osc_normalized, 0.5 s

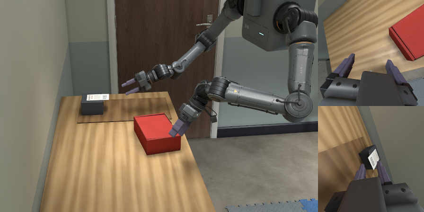R 612 -316 139, 90 -15 -40, 35 -27 90, 36. L 523 225 158, 58 0 -82, -58 -70 -41, 93. Base. Camera 1010 1579 948, -26 -87 -42, -96 29 1

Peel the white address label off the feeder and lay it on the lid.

[0.128, -0.244, -0.002, -0.272, 0.012, 0.089, 0.23, 0.000, 0.000, 0.000, 0.000, 0.000, 0.000, -0.99, 0.000, 0.000, 0.000]
